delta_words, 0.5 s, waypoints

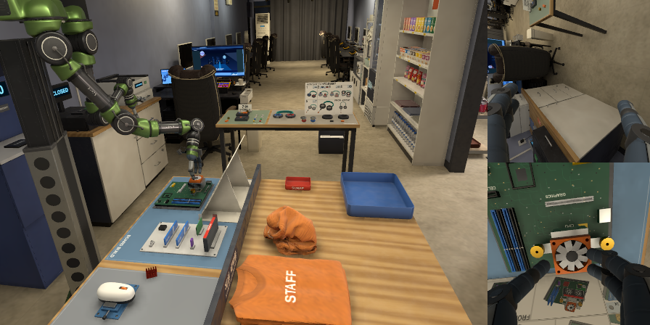R -279 691 1497, 1 100 0, 19 -1 98, 48, tips 0 -33 146, 12 32 147, -12 32 147. L -721 502 2164, 16 62 77, -13 78 -61, 126, tips 0 75 145, 12 -74 147, -12 -74 147. Base. Camera 1624, -2 39 92, 100 5 0

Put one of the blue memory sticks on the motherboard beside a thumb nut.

R left 14 up 6 near 92 tipaway 3 cw 21 tipright 5 close 35t500518498i500484499m500484499 L near 1 B500500500
